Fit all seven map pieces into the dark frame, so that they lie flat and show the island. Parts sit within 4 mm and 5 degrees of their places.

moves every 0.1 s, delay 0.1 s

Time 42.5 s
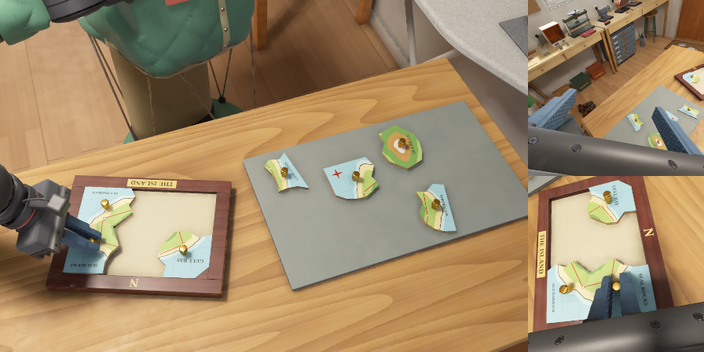C556 R430721359553584502502502400012e288694412 L595616418478546414419540542110e637676551

R499502500498500503500
R499501500
hold
hold
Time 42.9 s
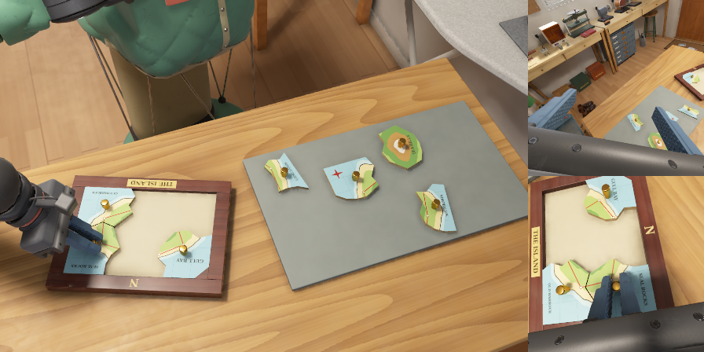C556 R430722359552586501502500400012e288693411 L595616418478546414419540542110e637676551

hold
R499499500499500500520
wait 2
R499499501500500501500
R501493502
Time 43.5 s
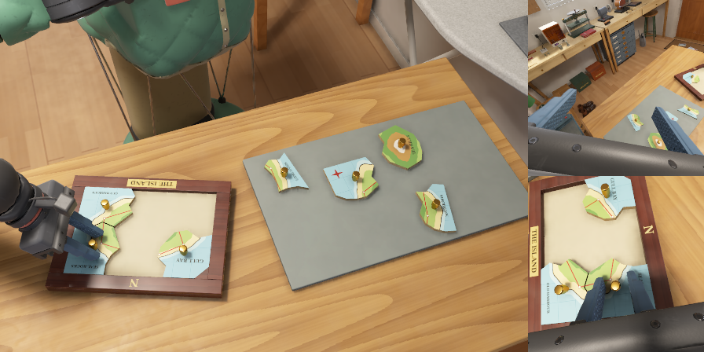C556 R430722358552586501502500400032e288693411 L594616417478547414419540542110e637676551

R503484503
R510474505
R521468508500499500500
R535469512
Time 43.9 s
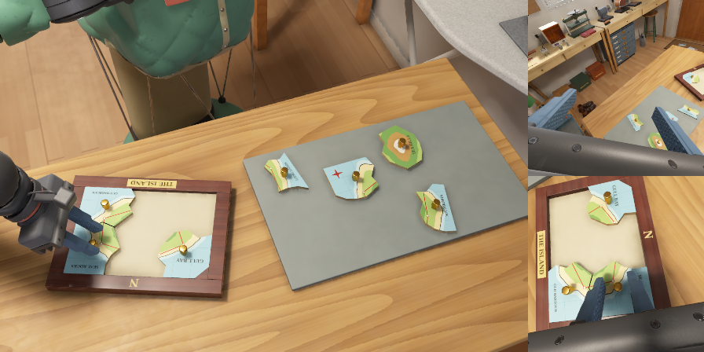C556 R432715360551586501502500400032e291689406 L594616418478547414419540542110e637676551

R545479516500499500500
R552487519500498500500
R553493519e539462459
R553497519500498500500e543460460
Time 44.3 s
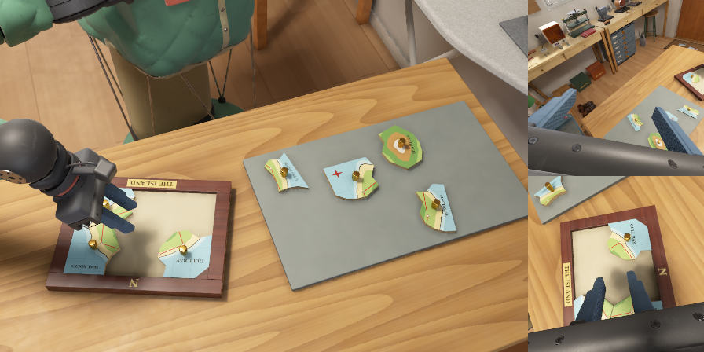C556 R452708366551586502505500400032e304675391 L595616417478547414419540542110e637676551

R553497519e545461462
R554499520500498500500e550463462
R555498520e555465463
R555498519500498499500e557465467
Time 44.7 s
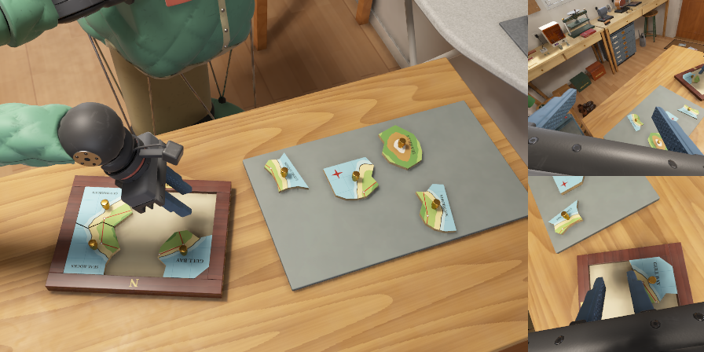C556 R474707374550587504507500400032e324660376 L595616418478547414419540542110e637676551

R554499519
R554498519499499500500
R553498519500498500500
R553498519e564476478
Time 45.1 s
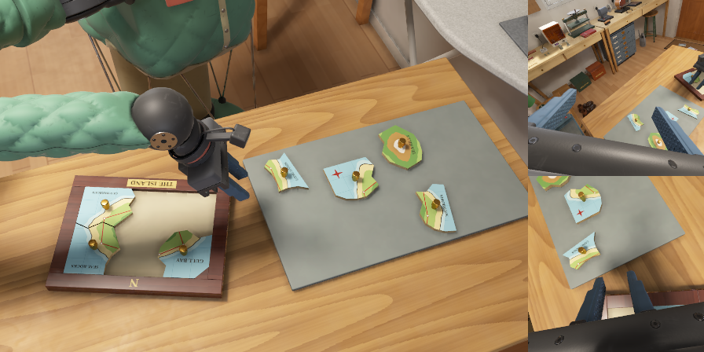C556 R494707380550587504509500400032e341650367 L595616418478547414419540542110e637676551

R553499518500499499500e565477482
R553498519499498500500e567479485
R552499518e566484488
R550501518500498499500e562489490
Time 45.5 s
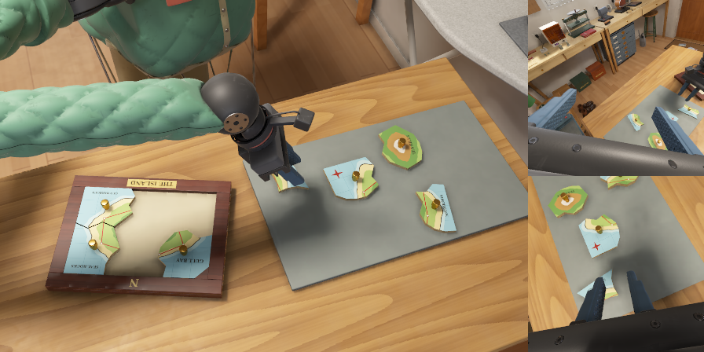C556 R520707389549587506512500401032e374638359 L595616418478546414419540542110e637676551

R544506516
R532512511
R516515506
R505512502500500500500
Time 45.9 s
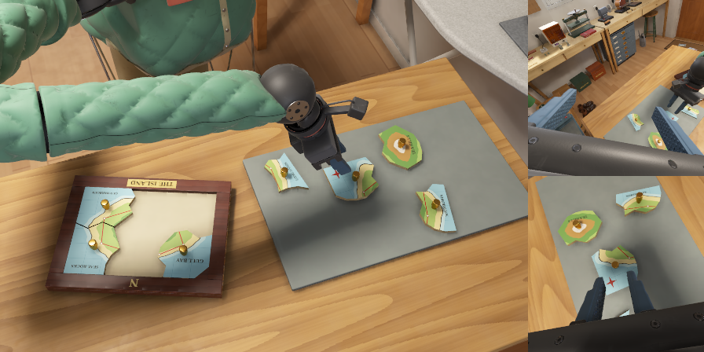C556 R537711395549587507513500401032e391636357 L595616418478546414419540542110e637676551

hold
R498500500
hold
hold
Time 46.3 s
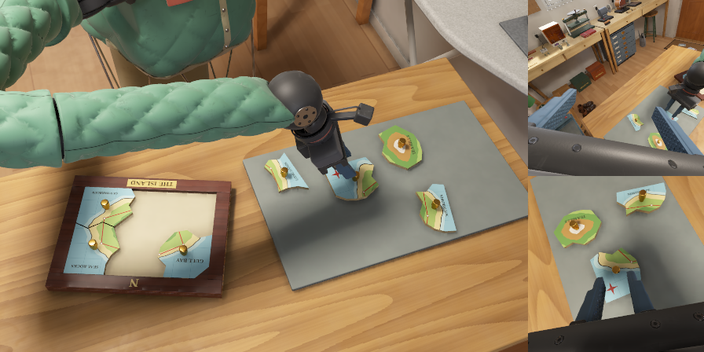C556 R537714395549587507513500401032e392637356 L595616418478546414419540542110e637676551

hold
hold
R499499500
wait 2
R504504501
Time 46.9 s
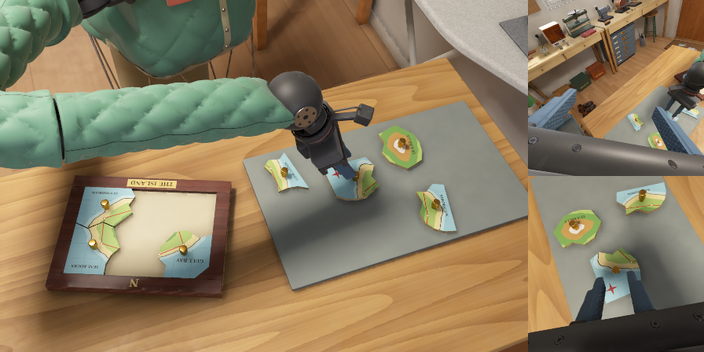C556 R538714395549587507513500401032e393637356 L595616418478546414419540542110e637676551

R509510501
R513516502e522508496
R512518502e522507497
R508514501
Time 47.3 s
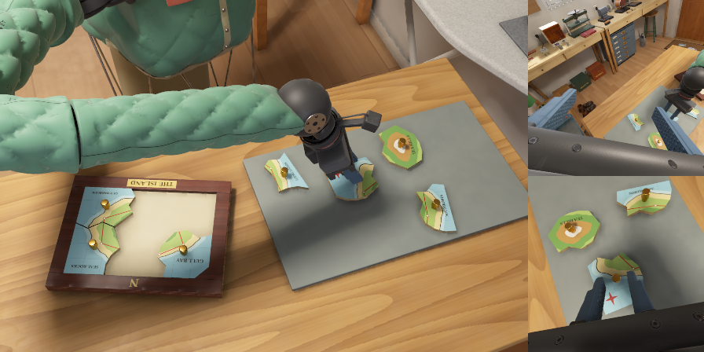C556 R543720395549587507513500401032e399639355 L595616418478546414419540542110e637676551

R504508501
R501503501
hold
hold
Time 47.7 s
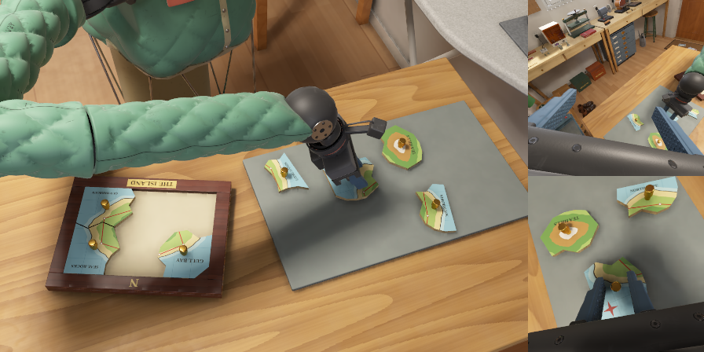C556 R544723395549587507513500401032e401640355 L595616418478546414419540542110e637676551

R498499500500500500468
hold
hold
hold
hold
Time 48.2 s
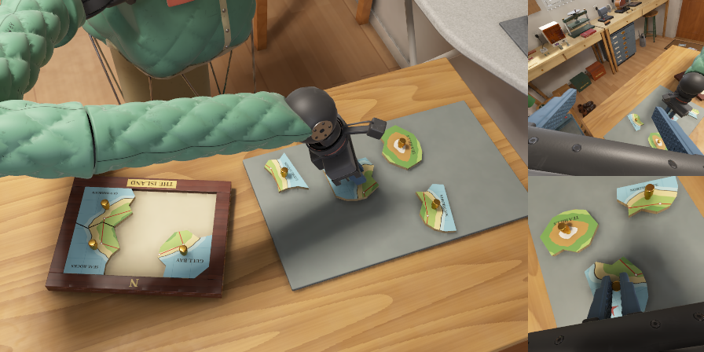C556 R544723395549587507513500401013e401640355 L595616418478546414419540542110e637676551

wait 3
R497489500500501499500
R494479499500504499500
R486471496499510499500e488484506
R478470494499516499500e482479509
